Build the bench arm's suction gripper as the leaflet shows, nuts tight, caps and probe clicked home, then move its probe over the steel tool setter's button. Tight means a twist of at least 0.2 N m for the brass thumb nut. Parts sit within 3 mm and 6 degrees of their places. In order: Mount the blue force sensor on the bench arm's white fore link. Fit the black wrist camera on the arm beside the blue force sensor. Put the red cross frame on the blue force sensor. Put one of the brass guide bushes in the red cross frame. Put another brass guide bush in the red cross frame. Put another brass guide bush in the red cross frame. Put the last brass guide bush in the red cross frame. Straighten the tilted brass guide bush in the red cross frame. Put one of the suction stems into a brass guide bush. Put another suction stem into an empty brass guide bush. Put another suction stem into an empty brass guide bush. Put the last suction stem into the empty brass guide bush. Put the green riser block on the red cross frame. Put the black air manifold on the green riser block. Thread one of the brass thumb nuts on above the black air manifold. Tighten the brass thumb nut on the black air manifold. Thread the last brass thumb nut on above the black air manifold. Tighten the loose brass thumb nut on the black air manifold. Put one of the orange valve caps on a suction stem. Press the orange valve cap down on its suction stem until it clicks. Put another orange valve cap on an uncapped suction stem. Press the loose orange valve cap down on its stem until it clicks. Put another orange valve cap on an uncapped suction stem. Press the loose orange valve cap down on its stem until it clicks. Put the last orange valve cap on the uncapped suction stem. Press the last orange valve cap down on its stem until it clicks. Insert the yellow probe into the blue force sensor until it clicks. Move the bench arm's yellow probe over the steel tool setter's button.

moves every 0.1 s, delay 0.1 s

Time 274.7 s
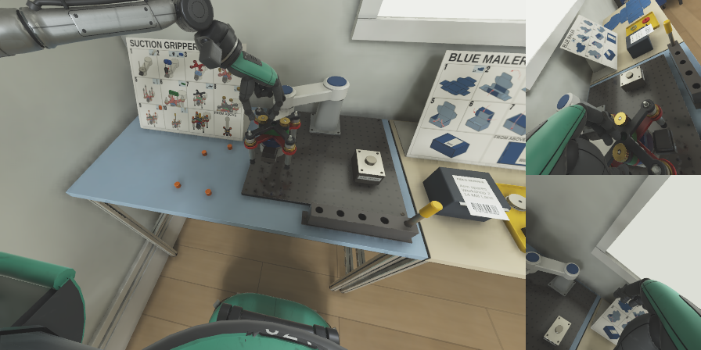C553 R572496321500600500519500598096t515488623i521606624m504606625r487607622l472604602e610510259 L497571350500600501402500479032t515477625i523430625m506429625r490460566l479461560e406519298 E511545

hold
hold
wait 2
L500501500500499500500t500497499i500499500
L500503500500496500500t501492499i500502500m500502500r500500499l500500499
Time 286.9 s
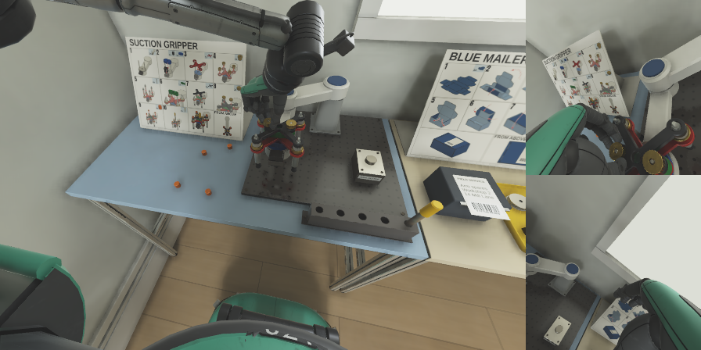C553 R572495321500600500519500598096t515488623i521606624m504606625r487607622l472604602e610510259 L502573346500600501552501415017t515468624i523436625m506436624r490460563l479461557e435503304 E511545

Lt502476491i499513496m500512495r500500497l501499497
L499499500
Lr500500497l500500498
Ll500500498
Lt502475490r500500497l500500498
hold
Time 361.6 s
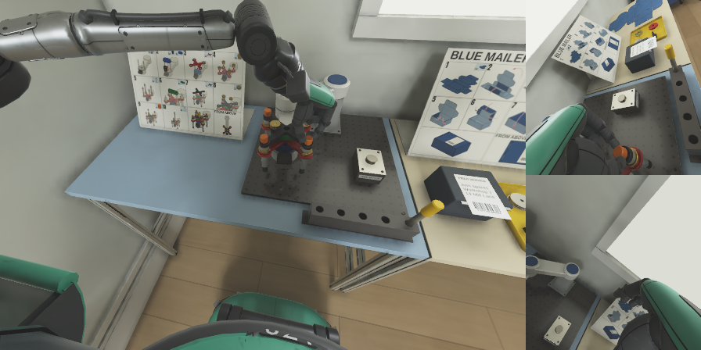C553 R572495321500600500519500598096t515488623i521606624m504606625r487606622l472604602e610509258 L522571330500600500406500467003t515466624i516440625m507456565r491459558l479459553e417519304 E511545

Rr502437457l507439486
Ri502500500r502458447l506446460 Lt502486495m500499499r500498499l500499499
Rr502486460l505473455
Rr501499487l501496473
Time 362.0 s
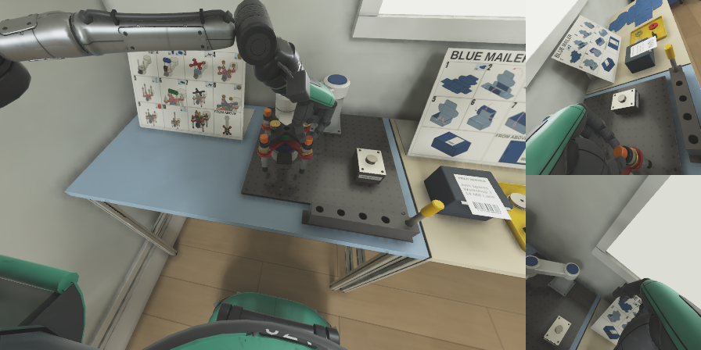C553 R572495321500600500519500598096t515488623i524605624m506606625r489540576l479539579e610509259 L522571330500600500406501467004t515466624i516440625m507455563r490458556l478458551e417519304 E511545

Rr500500498l500500491
R500500499500499500500t500502501i500494501m500497500r500500497l500501495 Lt501489497i502510497
R501504495500494500500t500508501i500489501m500492500e506502493 Lt500496499i500503499
R503510490500487500500t500511501i500486501m500488500e514504482 L500499499t500501500i500499500
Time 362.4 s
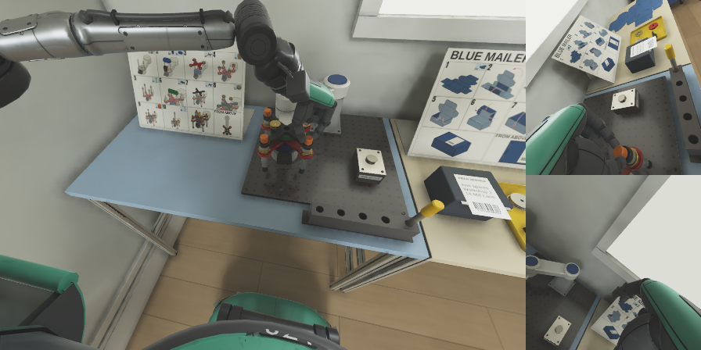C553 R572495321500600500518500598096t515489623i524602625m506605625r490540568l479539561e611510257 L523571330501600500405501467004t515467624i516440625m507455563r490458556l478458551e417519304 E511545

R505523486500480501500t500513501i500488500m500488500e523511469 Lt500501500
R506536483500476501500t500512500i500489500m500488500e526522465 L500496499t500502500i500498500
R506544481500474501500t500512500i500489500m500488500 L500489500t500502500
R506545481500473501500t500512500i500489500m500488500 L498482501t500506500i499495500m500500502r500501501l500501501
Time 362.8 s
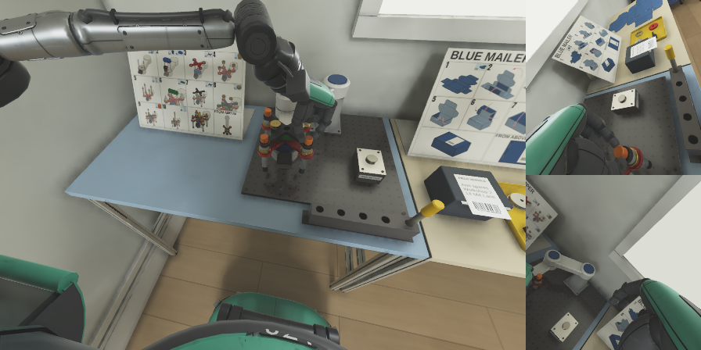C553 R574504316501600500493500600072t515503625i524587626m506591625r490540566l479540560e618514248 L523570330501600500406501467007t515468624i516438626m507455563r490458556l478458551e417519304 E511545

R506546481500472501500t500512500i500495500m500488500 L485480506t500509500i499491500r500503503l500500503e489492493
R506546480500472501500i500495500m500495500 L469481511500501500500t500508500i500492500m500501507r500502506l500501504
R505546480500472501500t500503500m500495500 L457487516m500503506l501503504
R505546481501472501500t500498500i500499500m501500500 L451496519500501500500m499501508l501502505
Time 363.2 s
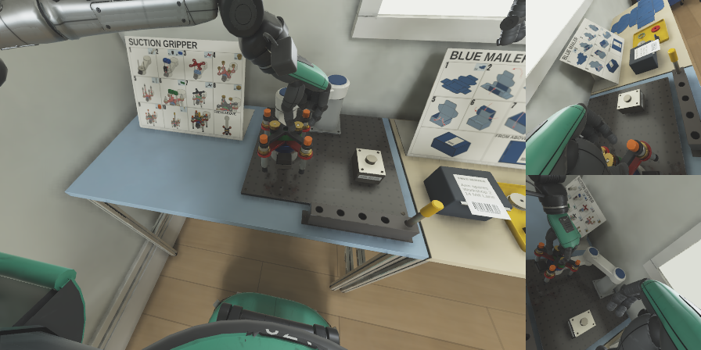C553 R577526307500600500450500587045t515517624i524577626m506577625r490540566l479540560e626528227 L514562333501600501405501468020t515477625i515429626m507456567r490460560l478459554e408518300 E511545

R506547482501473501500t500506499i500496499m500495499r500500499l500500499 L449500521r500500502
R507548482500474500500t500502500i500499500m500499500r499500500l500499500 L449500520500501500500r500500502l500500502e472508480
R506550483500476500500t500505499i500497499m500497499r500500499 L450500520r500500502l500500502e475507480
R505550485500478500500t500499500i500501500m500501500r500500501 L449499520500501501500m500500501r500500502e480505482
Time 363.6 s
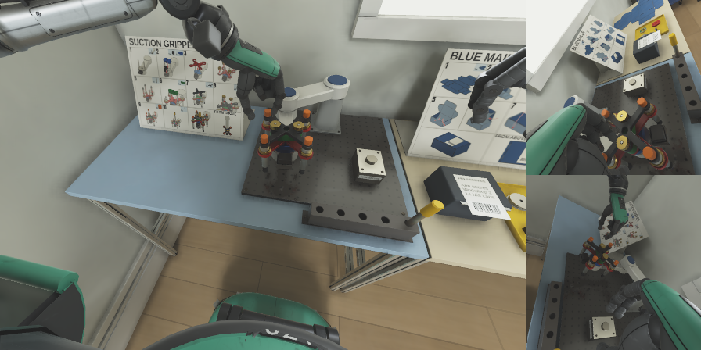C553 R579547300500600501421500561039t515520624i524574625m506574625r490540566l478539559e627530213 L493562341501600501405502469021t515478624i515428626m506457573r490460563l478461558e396522291 E511545

R504550487500482500500 L449500520r500500502
R503548490500486500500 L449500520
R502543493500490500500 L449501520499501500500
R502535496500494500500 L449499521
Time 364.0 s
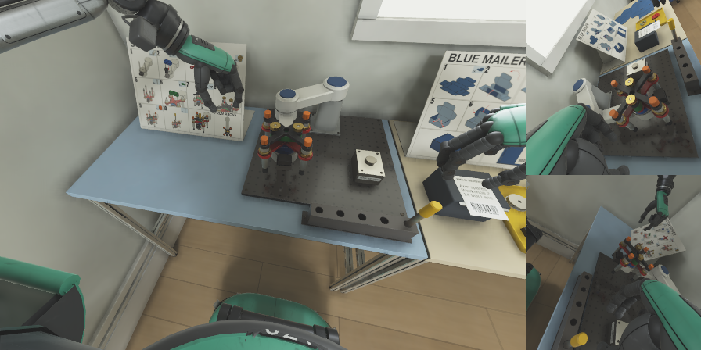C553 R580566296500600501409499541040t515519624i524574625m506575625r490540566l478539560e627530209 L474563349501600501405501470021t515478624i515428626m506457574r490460565l478461560e390525286 E511545

R501528498 L450500521500501501500
R500521499500499500500 L450500520500501501500
R500511499 L451500519
L452500518e498499498
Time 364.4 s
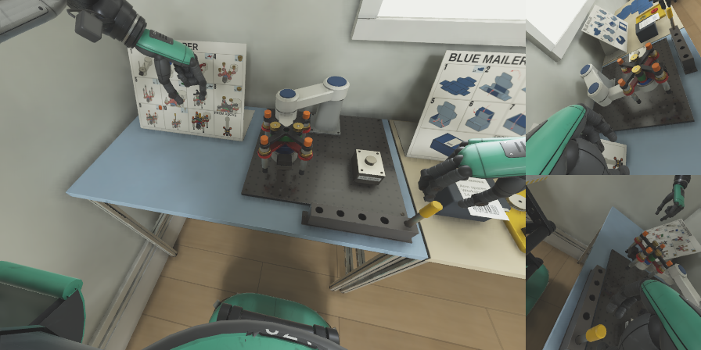C553 R581579295499600501407499536041t515519624i524574625m506575625r490540566l478539560e627531208 L450562359501600501404501472021t515478624i515428626m506457574r490460566l478461560e387528282 E511545

R500500500 L458502516500501501500e500498499
L465504514
L475507511
L483510507
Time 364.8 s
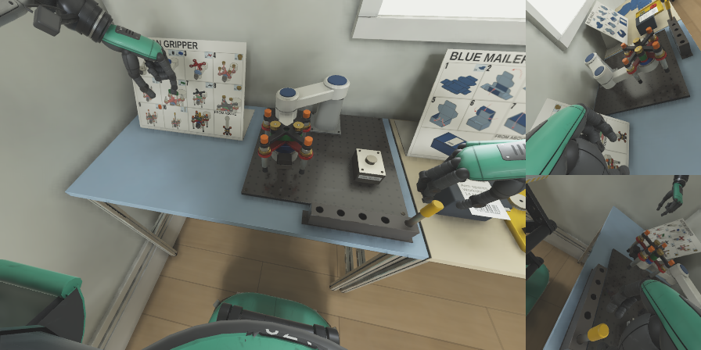C553 R581579294499600501407499536041t515519624i524574625m506575625r490540566l478539560e627531208 L433563365501600501404501473021t515478624i515428626m506457574r490460566l478461560e387527282 E511545

L492507503
hold
hold
hold
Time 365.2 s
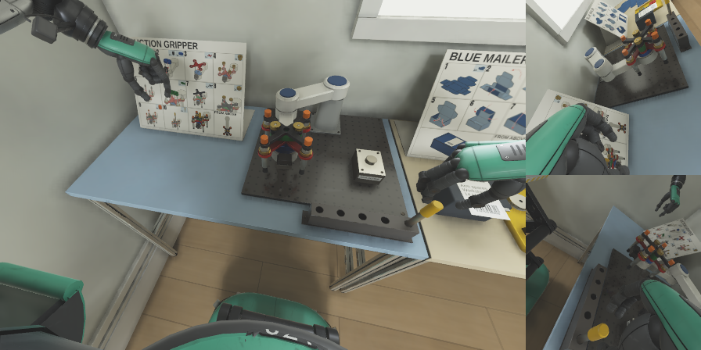C553 R581579294499600501407499536041t515519624i524574625m506575625r490540566l478539560e627531208 L430566366500600501404501473021t515478624i515428626m506457574r490460566l478461560e387528282 E511545

R500506500499500500500t500504500i500496500m500496500
R500512501499499500500
R500514501t500504500i500496500m500496500
R500513501t500503500i500496500m500496500
